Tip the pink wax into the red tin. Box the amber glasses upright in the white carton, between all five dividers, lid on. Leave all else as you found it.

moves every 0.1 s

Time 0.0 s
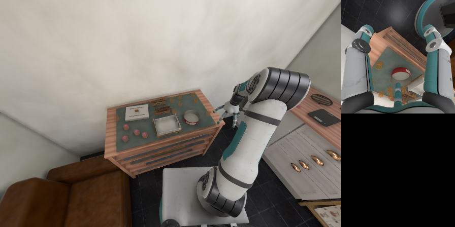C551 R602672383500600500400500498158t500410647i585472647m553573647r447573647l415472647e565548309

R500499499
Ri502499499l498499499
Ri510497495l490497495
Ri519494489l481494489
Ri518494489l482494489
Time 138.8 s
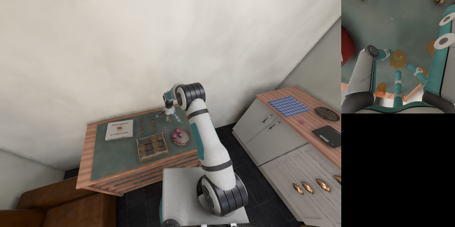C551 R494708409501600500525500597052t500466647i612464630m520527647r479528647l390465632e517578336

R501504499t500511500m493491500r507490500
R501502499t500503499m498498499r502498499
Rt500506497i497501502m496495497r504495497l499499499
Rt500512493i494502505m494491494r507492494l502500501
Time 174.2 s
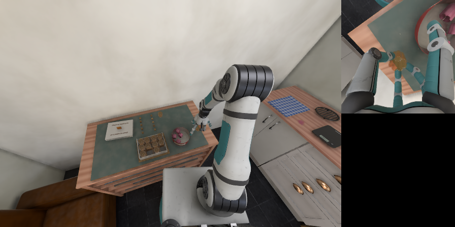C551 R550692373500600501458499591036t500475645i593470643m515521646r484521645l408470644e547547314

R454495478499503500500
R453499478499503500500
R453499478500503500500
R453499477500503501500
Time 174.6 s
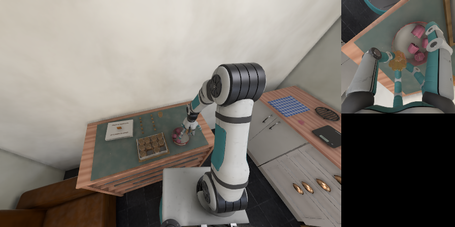C551 R529692363501600500462500593036t500475645i590470645m515521646r484521645l411471645e537544308

R453499477500504501500
R454500477500504501500
R454499477500503501500
R454499477500503501500
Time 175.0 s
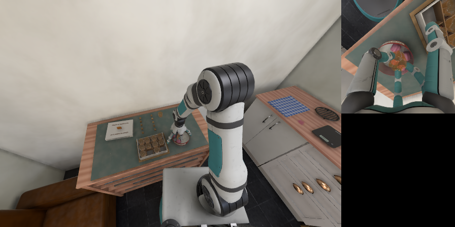C551 R508692354501600501467500595036t500475645i590470645m515521646r484521645l411471646e527542304

R454499477500503501500
R454499478500503501500
R453499478499503501500
R453500477499503501500
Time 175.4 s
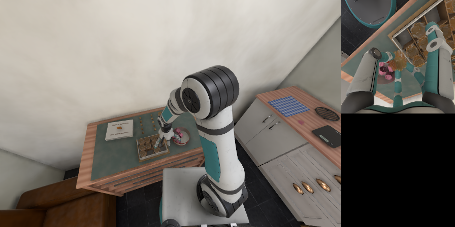C551 R489692345501600500471500596036t500475645i590470645m515521646r484521645l411471646e518542300

R453500477500503501500
R454499478500504501500
R455499478500504501500
R458502480500503501500
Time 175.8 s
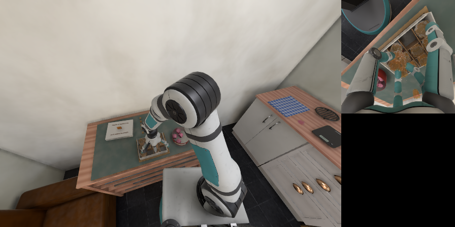C551 R466692335501600501477500597036t500475645i590470645m515521646r484521645l411471646e508544295

R464505482499502501500
R476508488
R489509494500501501500
R497506498
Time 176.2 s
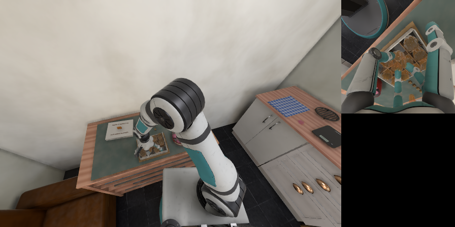C551 R457696330501600500479500598036t500475645i590470645m515521646r484521645l411471646e501547295

hold
hold
hold
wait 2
R502498500
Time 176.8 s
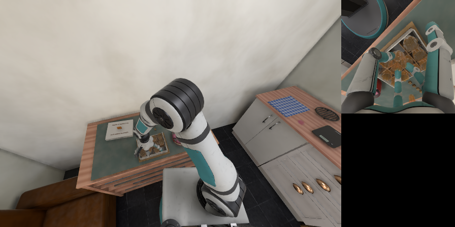C551 R457696331500600500479500598036t500475645i590470645m515521646r484521645l411471646e500548295

hold
hold
hold
R501506499
R502514498
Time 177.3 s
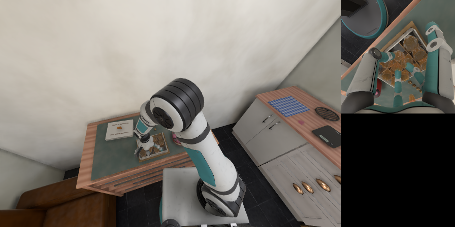C551 R457696331500600500479500598036t500475645i590470645m515521646r484521645l411471646e500548296

R502522498
R501525499
R502521499i499501500m493488494r508490495
R502513499
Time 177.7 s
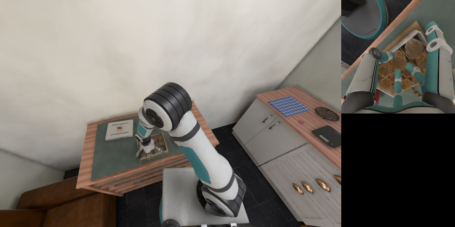C551 R457706330500600500479500598036t500475645i590470645m515521646r484521645l411471646e495554300

R501506499
hold
R501499499
hold
Rt500511495m494492496r505493497
Rt500504499m498497499r502497499
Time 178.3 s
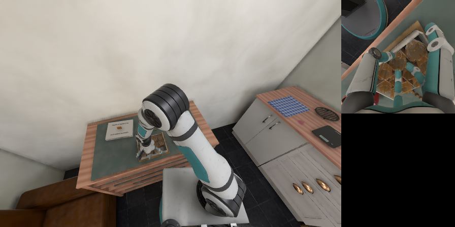C551 R457709330500600500479500598036t500475646i589471645m516521646r485522645l411471646e494555301

R501500499t500499500m501500500r500501500
hold
R501499499m500501500r500501500
Rt500499500m500501500r499501500
R501497500t500497500m502503500r498502500
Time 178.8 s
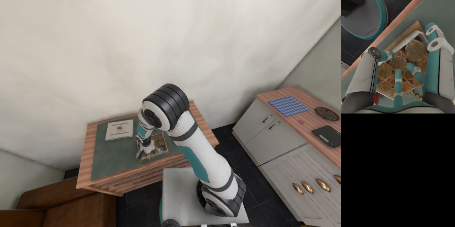C551 R457709330500600500479500598040t500473646i589471645m517522646r484523646l411471646e494555301

R501493500t500492500i508497496m505507500r495506500l492498496
R502487501t500489500i513496492m506509500r493508500l487496492
R506480510t500490500i513496492m506509500r494508500l485496491
R511477522500499500500i513496491l487496491
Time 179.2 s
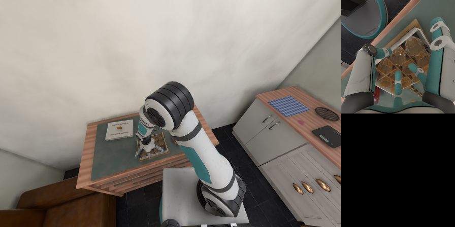C551 R458704333500600500479500598059t500462646i599468639m522530646r478530646l401468640e497552300

R516483535r498503501l488496491
R519492544500499500500i507497495l491497493
R520497547t500499501i506498496l494498495
R521499547500499500500i505498496
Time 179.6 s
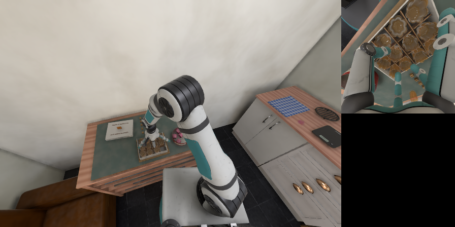C551 R466699351500600500478500598066t500459646i610464632m524533646r476533647l388464630e504552306

R521499546500498499500
R521499547501498499500
R521499547
R521499546501499500500
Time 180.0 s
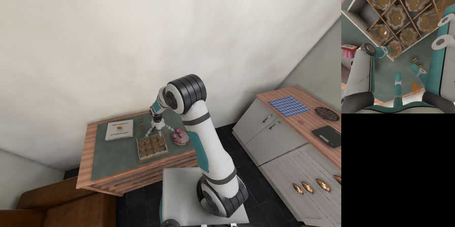C551 R475699372500600500476500597066t500459647i612463629m524533646r476533647l388463630e509558316

R521499546
R521499546501499500500
R521499546501498500500
R520499546
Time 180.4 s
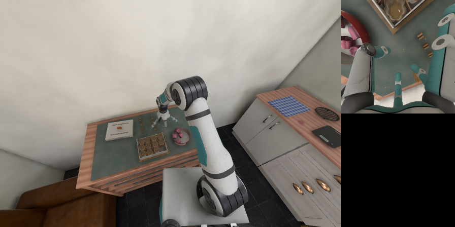C551 R484699393500600500473500596066t500459647i613463629m524533646r476533647l388463630e513565326

R520499546500499500500
R521499547500499500500
R521499547501499500500
R521499545501499500500
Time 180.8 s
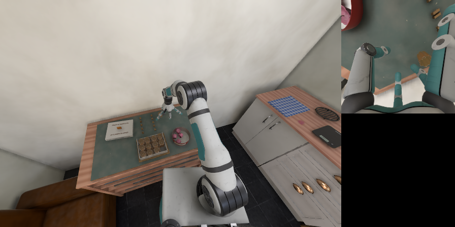C551 R493699414500600499472501596066t500459647i613463629m524533646r476533647l388463630e518576335

R519499542501499500500
R517499537501499500500
R512499526
R508499515
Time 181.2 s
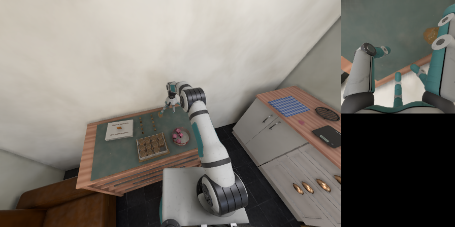C551 R499699429500600499470501596066t500459647i613463629m524533646r476533647l388463630e522589342

R504498506
hold
R501499499
hold
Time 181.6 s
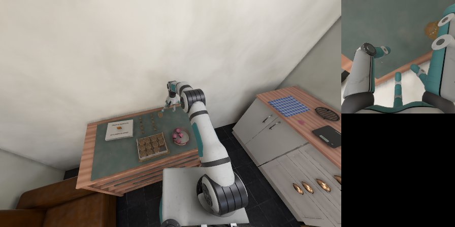C551 R501699432500600500470500596066t500459647i613463629m524533646r476533647l388463630e522591343

B500501500
B498507500
B495518500
B491530500
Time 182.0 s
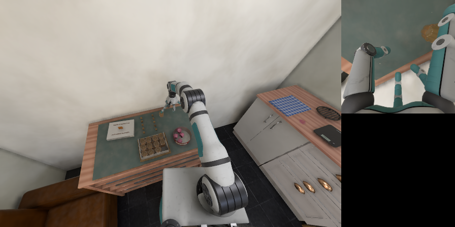C551 R500699432500600500470500596066t500459647i613463629m524533646r476533647l388463630e522591342

B489539500
B488543501
B489542501
B490536500
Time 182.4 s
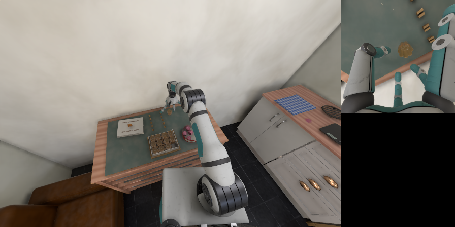C551 R501699432500600500470500596066t500459647i613463629m524533646r476533647l388463630e525591343

B492526500
B496513500
hold
hold
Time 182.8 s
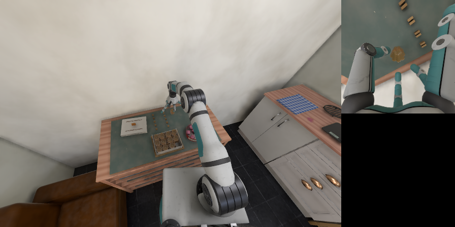C551 R502699432500600500470500596066t500459647i613463629m524533646r476533647l388463630e523591343

hold
hold
hold
hold
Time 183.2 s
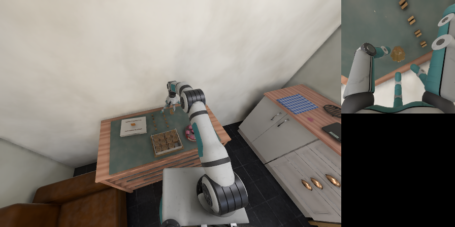C551 R501699432500600500470500596066t500459647i613463629m524533646r476533647l388463630e522591342

hold
hold
R502503499
R502506500
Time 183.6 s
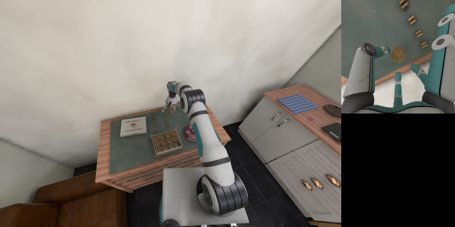C551 R501700432500600500470500596066t500459647i613463629m524533646r476533647l388463630e522591343

R503507501
R503506501
R503504500
hold
